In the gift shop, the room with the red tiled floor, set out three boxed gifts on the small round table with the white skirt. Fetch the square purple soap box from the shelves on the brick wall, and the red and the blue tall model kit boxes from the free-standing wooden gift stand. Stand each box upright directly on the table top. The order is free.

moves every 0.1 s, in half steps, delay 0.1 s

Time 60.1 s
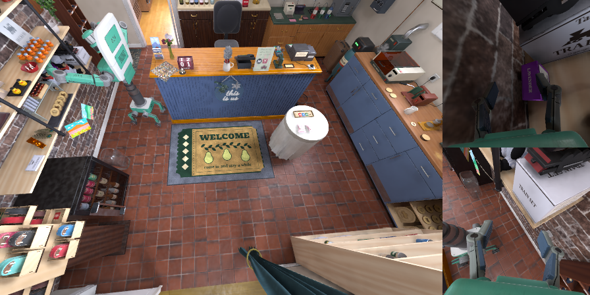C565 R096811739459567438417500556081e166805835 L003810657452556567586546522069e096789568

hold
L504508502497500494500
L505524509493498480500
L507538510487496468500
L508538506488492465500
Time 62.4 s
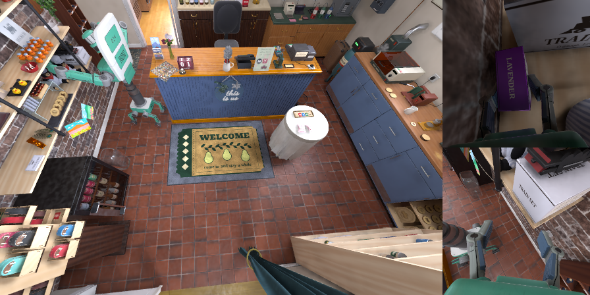C565 R096811739459567438417500556081e166805835 L003828659478582553596508527043e088793586

hold
hold
hold
hold
L503496494
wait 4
L506482497503502506500
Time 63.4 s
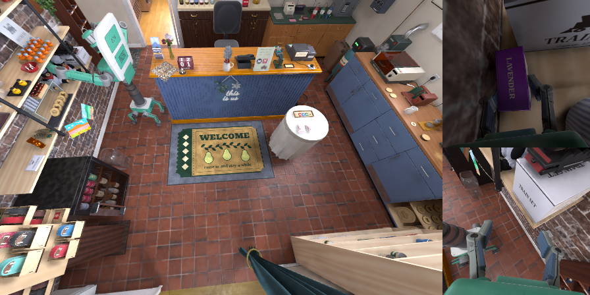C565 R096811739459567438417500556081e166805835 L003828658478582553596508527043e088793586

L506468497505502512500
L507454496506502516500
L509454498508502517500
L507454496510502523500
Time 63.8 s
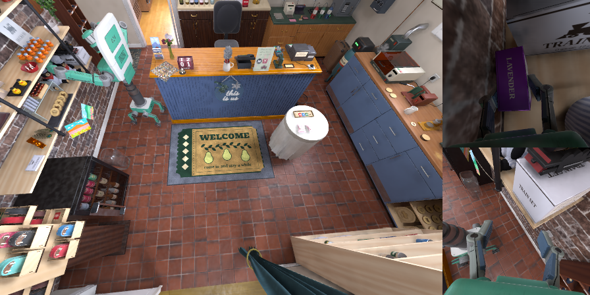C565 R096811739459567438417500556081e166805835 L004821658471577557595517526043e091790581

L506456495516502529500
L502454490517500533500
L498450486518496535500e524492454
L498444483518498535500
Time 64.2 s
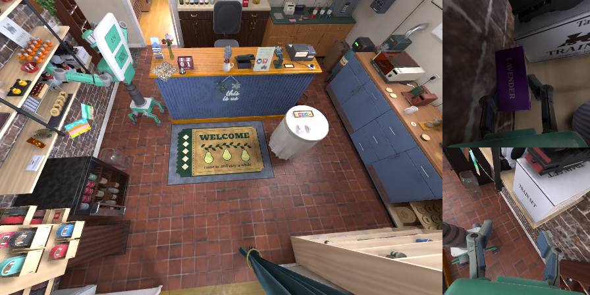C565 R095811739459567438417500556081e166805835 L004812657455562564589534529043e096788571

L502442479517502533500
L509438468515504535500
L515440460514506536500
L520442460511506536500
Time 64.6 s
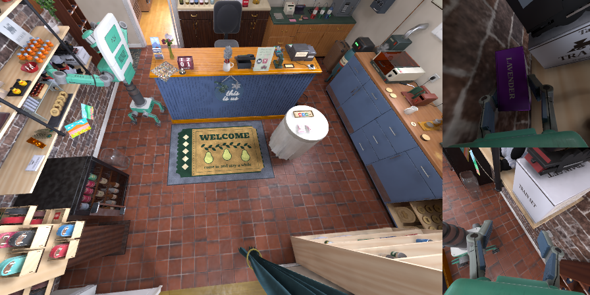C565 R095811739459567438417500556081e166805835 L005801652443542571579552532043e101789560

L520448466508508536500
L518452473504508537500
L520456474501508537500
L527458473499506538500
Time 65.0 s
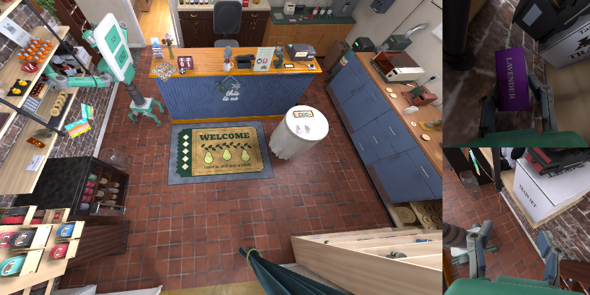C565 R095811739459567438417500556081e167805835 L008791646439525575565570530043e105794551

L534458469497504538500
L540460464495502539500
L545460457495502537500
L549470447496502531500
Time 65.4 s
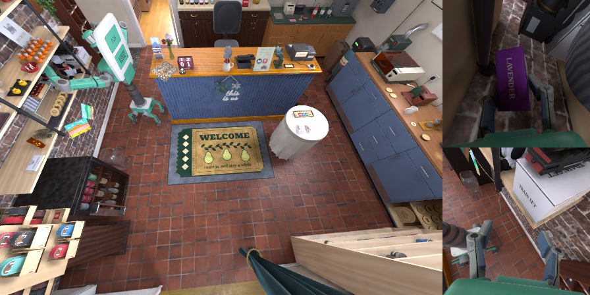C565 R096811739459567438417500556081e166805835 L016784639436510576544586527043e112797541

L554478440496500522500e548520449
L558486439499498514500
L565490441501498507500
L568496447503500503500
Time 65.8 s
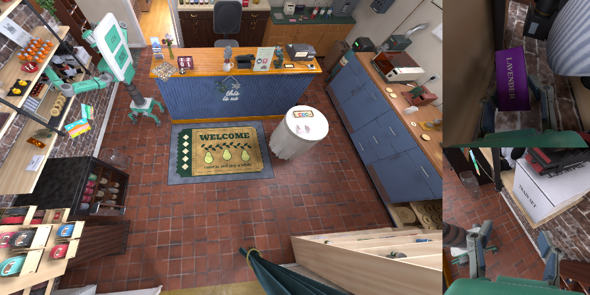C565 R096811739459567438417500556081e167805835 L027781626434503575533591526043e124801530

L571494450507500505500
L573494453508500506500
L573496453508500506500
L571500450507498499500
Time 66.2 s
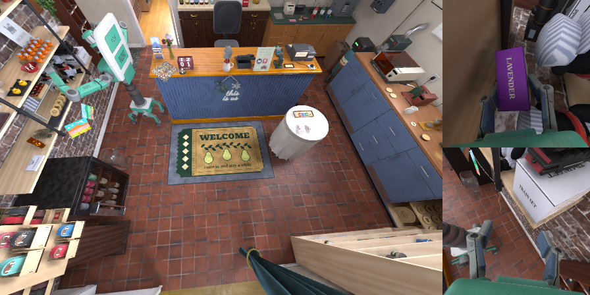C565 R096811739459567438417500556081e166805835 L041781616434497575530590531043e137809521

L566506448505496493500
L561512451502496487500
L555516456501496480500
L550524469500498473500
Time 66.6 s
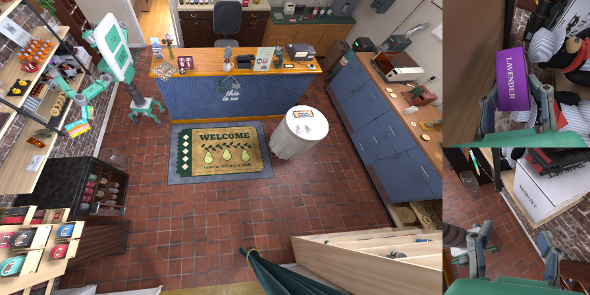C565 R096811739459567438417500556081e166805835 L054783605431500573536587534043e149817516

L545532481499500466500
L540536494501500462500
L537536499501500462500
L537536505501500462500
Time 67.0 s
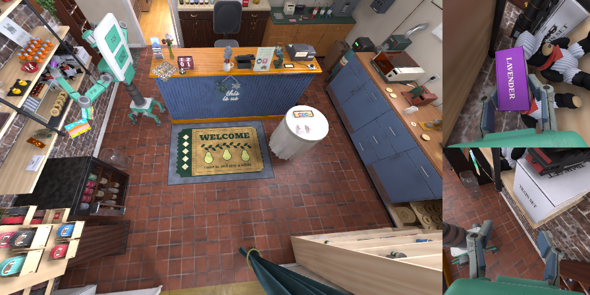C565 R096811739459567438417500556081e166805835 L062791603433518572557575534043e154821514

L538534509502500460500
L538532512505500461500
L539528513506500462500
L539526516508498464500
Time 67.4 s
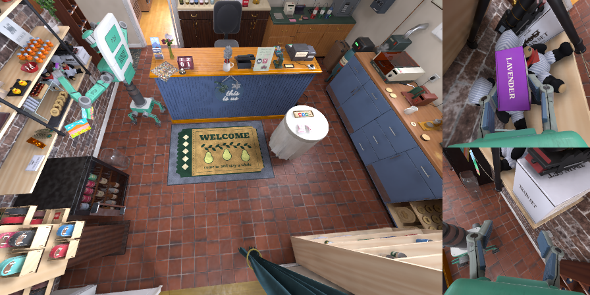C565 R095811739459567438417500556081e166805835 L069798604440533573575555536043e155821514

L540524518508498464500
L540522518510496464500
L542518519510496464500
L540514518512496465500
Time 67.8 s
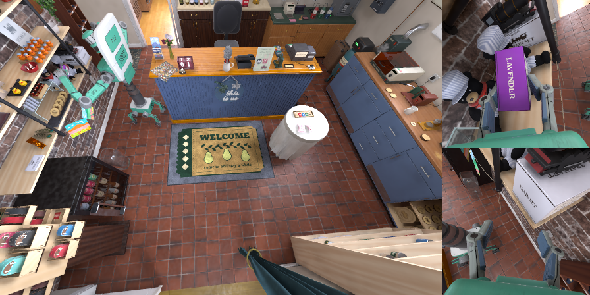C565 R096811739459567438417500556081e166805835 L077804608448543574585532541043e156822514

L537512517510496467500
L525508513507496478500
hold
L503496500
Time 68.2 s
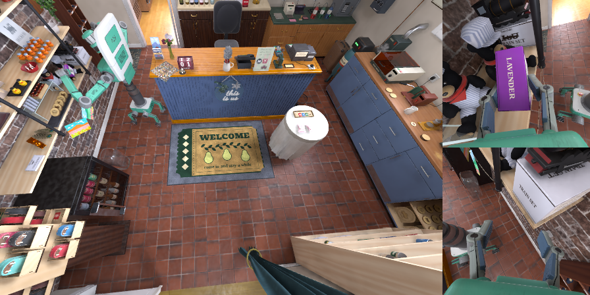C565 R096811739459567438417500556081e166805835 L082806610454547575588515545043e156821514

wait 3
L503496503
L503496506
hold
hold
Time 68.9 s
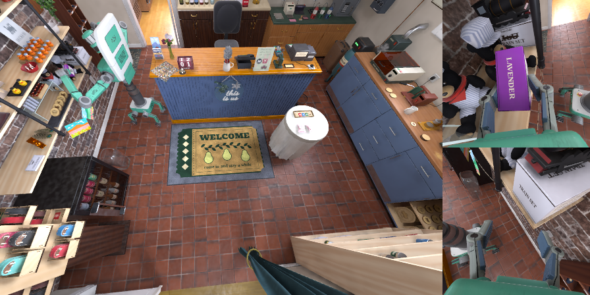C565 R096811739459567438417500556081e166805835 L082806611454547575588515545043e155821514

L503496500
hold
B499502500
B498507502
B495516504
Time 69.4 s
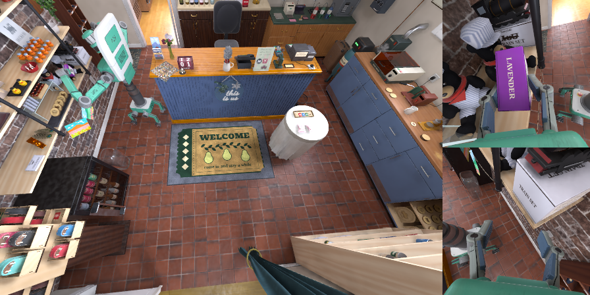C565 R096811739459567438417500555081e166805834 L082806610454547575588516545043e156821513

B493527505
B490536507
B488544509
L501500486503500500500 B485551511
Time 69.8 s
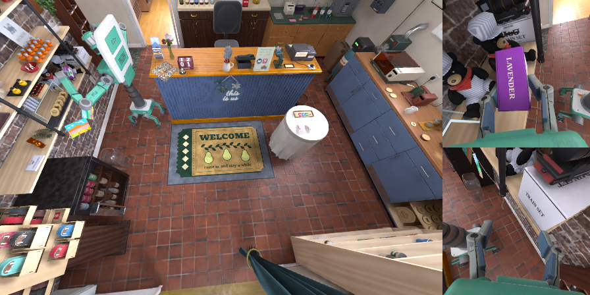C565 R097811723460567437416501554081e165804819 L086806595452547574587516547043e163822499

B484557511
B482561513
B481565514
B480568514
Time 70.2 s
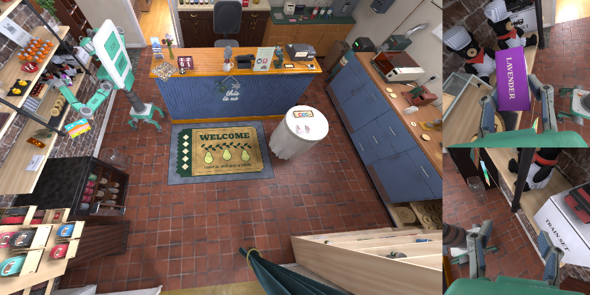C565 R101811694463567436414500551081e166804793 L095806565449547572585515550043e175822473

L504496502 B479570514
B479571515
B479570515
B480568514
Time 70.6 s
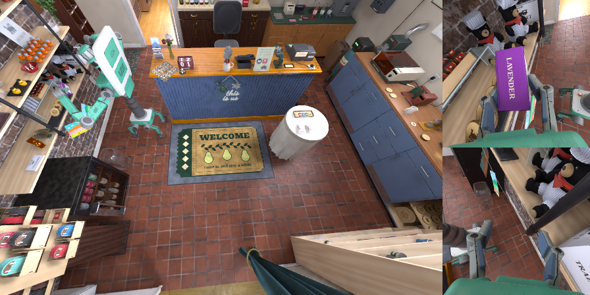C565 R108811662465567434412500547081e168805764 L107806533446547570583515553043e189821444

B481565514
B483561513
B484555512
B486548510
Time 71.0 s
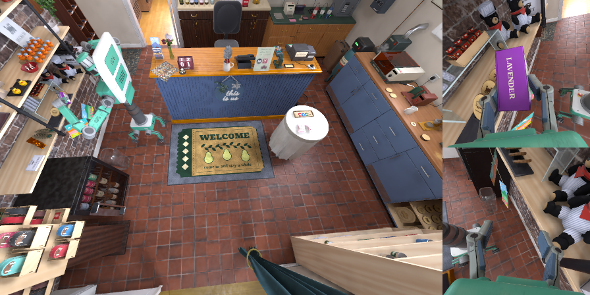C565 R114811632468567433410500544081e171805738 L118806503444547568581515556043e204821418

B488540508
B491532507
B493524505
B496515503
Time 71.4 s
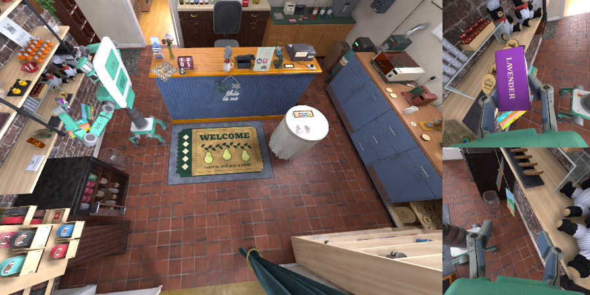C565 R118811617469567433409500542081e173806723 L124806488442547567580515558043e211820405

B498507502
B499505504
B497510509
B495519516
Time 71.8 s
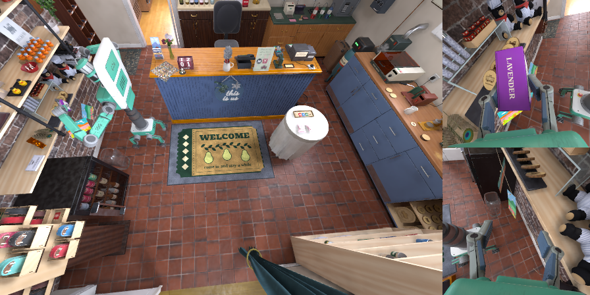C565 R118811615470567432409501541081e172806720 L126805486442547566579516559043e215820402

B493528523
B491536529
B488542535
B486547540
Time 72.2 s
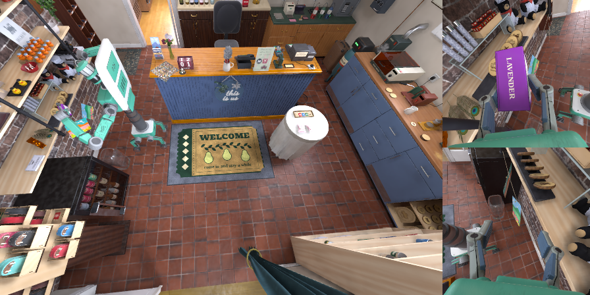C565 R120811593476567430406500533081e164804702 L138806465437547561574515565043e234822389

B484552545
B483556550
B481561554
B479565557
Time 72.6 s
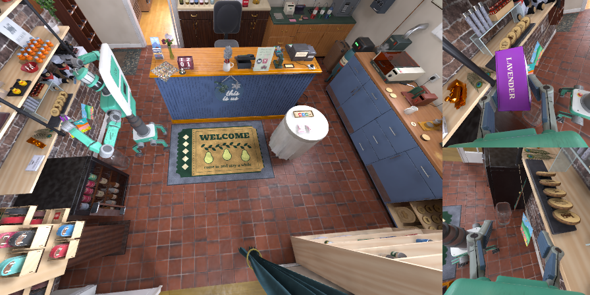C565 R126811558485567427402500520081e156804673 L162805434429547552565515575043e267822372

B477568561
B476571563
B477573563
B477573562
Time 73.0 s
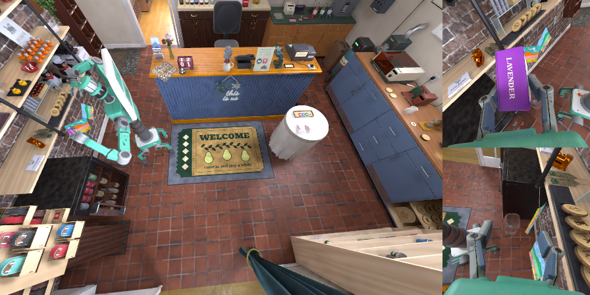C565 R143810516498567426400500502081e151803633 L200805400420547539550516585043e316824358

B478572563
B478569561
B478567560
B479565557
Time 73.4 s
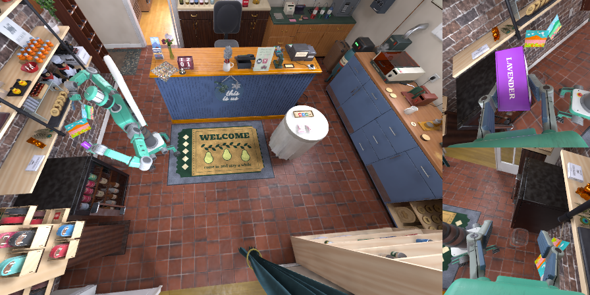C565 R165811476512567427401500485081e153804594 L242806372415547524535515593043e363823352

B481563555
B482559551
B484554547
B485549541
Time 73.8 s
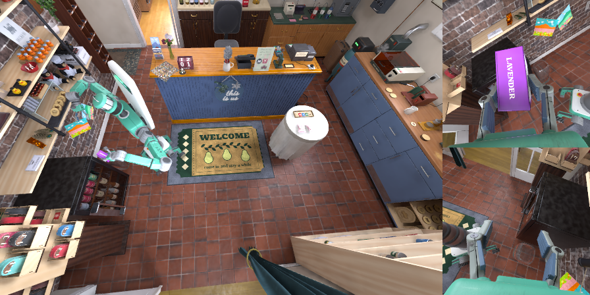C565 R189810445522567430405500470081e159805562 L281806354412547511520515597043e403822353

B487543535
B489535530
B492527525
B493521519
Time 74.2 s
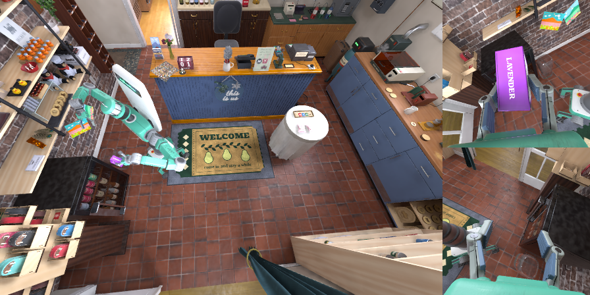C565 R207810432528567431408500462081e166806544 L306805349412546503512516598043e427822356

B496514512
B499507506
B502506506
B503511512
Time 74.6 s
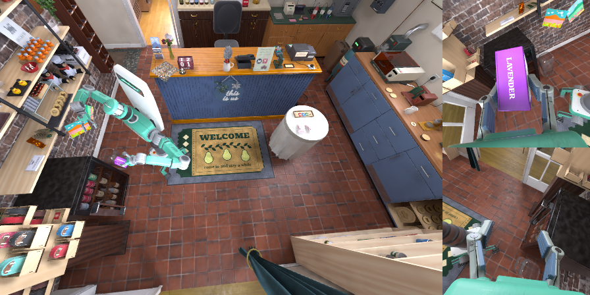C565 R211810427530567432409500459081e168805538 L312805347412547501509515598043e434822358

B505521522
B506531532
B507541541
B507549549
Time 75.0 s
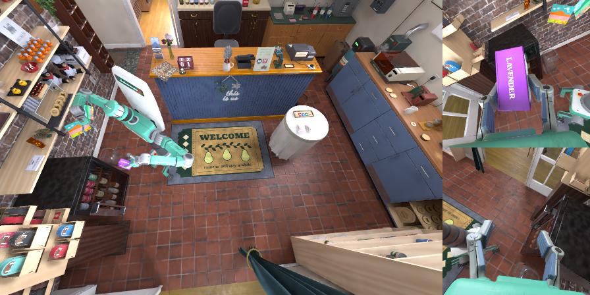C565 R221811411536567435412501452081e171803515 L329805340412547493501516599043e452824361

B508556556
B509561563
B509565567
B509568571
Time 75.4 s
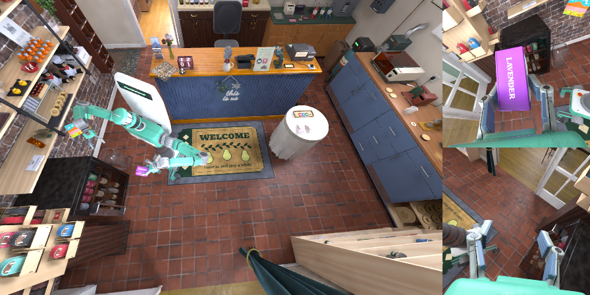C565 R252810379547567442422500437081e182803474 L370805327414547478484515597043e486824371

B509571574
B509573576
B509573575
B509571574
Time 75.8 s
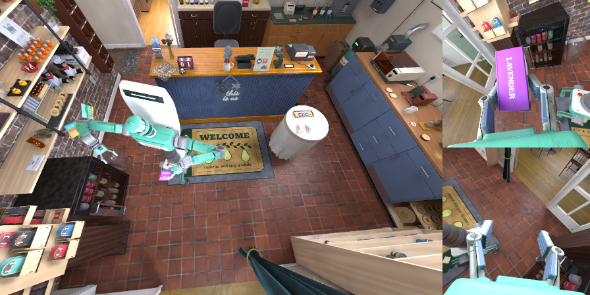C565 R293810349558567454437500422081e205803427 L420805323421547461464515592043e524823390

B508569572
B508566568
B508559561
B507552555
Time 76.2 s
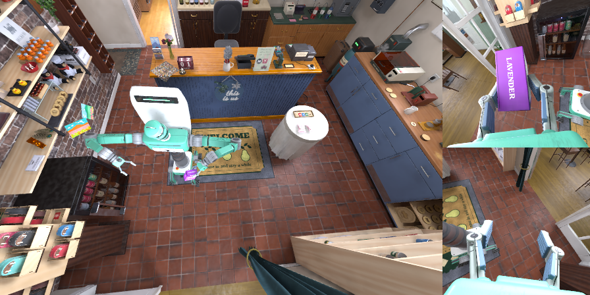C565 R338810329565568466453500412081e234805390 L467806329430547446446515583043e554821413

B506544547
B505537539
B504528530
B503520521
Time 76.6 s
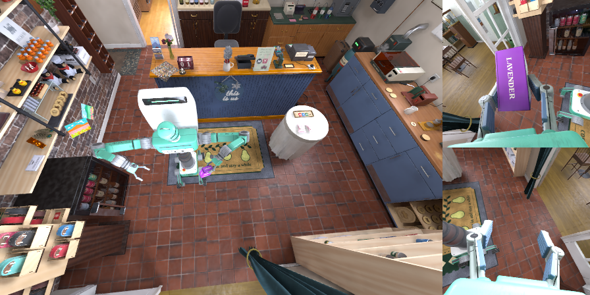C565 R364811322569567474464501407081e254807371 L492805337437547438437515576043e570820430

B502511510
B502506505
B506508508
B513514517
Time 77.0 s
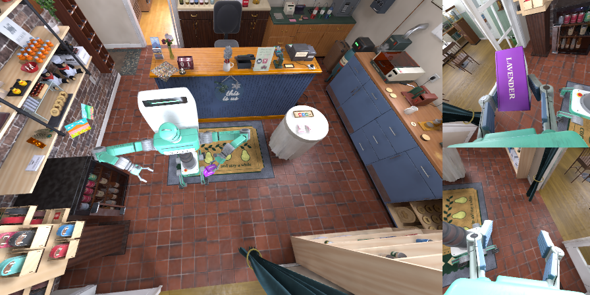C565 R369810321570567475467500406081e260805366 L496805339439547436435516574043e573822435

B521522528
B527530537
B533537545
B537542551
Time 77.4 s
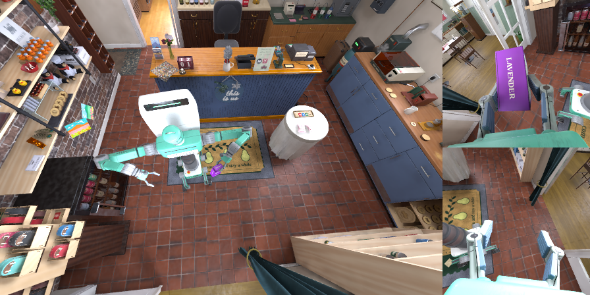C565 R392811309572567483476500403081e280803343 L517805340445547431428516568043e584824445

B540546558
B542550564
B544553568
B545555570
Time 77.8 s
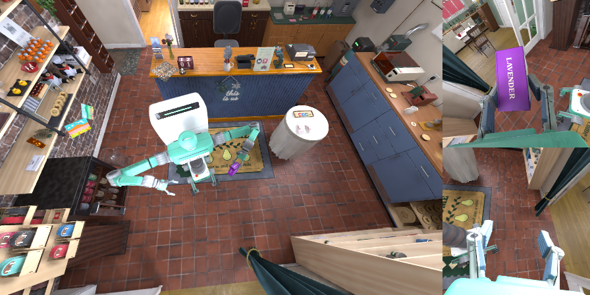C565 R437811295574567495493500400081e318804309 L555806347458547422417515554043e600823461

B545556571
B545556570
B544555567
B543553563
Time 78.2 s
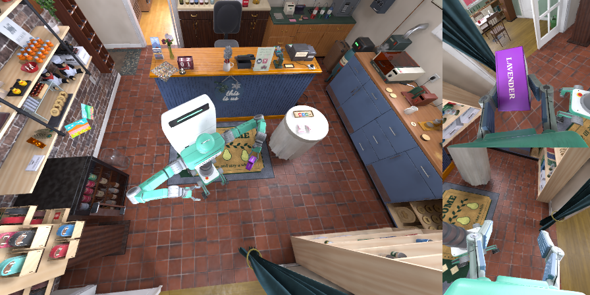C565 R485810289574567510514500401081e367805279 L590805363475547416408516536043e614823484

B541548558
B538543553
B533536546
B528530539
